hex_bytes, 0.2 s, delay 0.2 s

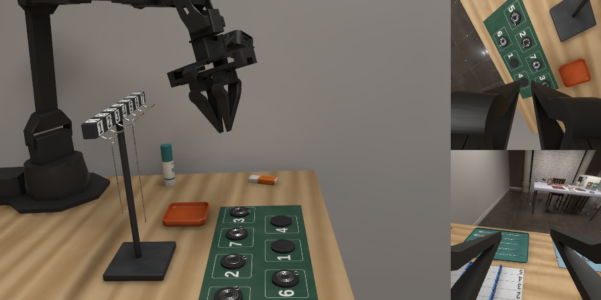R -241 44 -60, 93 36 -5, 0 -14 -99, 66. L -12 161 651, 19 97 -16, -79 25 55, 14. Camera 1157, -2 30 95, 100 7 0

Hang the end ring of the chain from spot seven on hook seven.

800800800800800800000789841A13719805760CAF
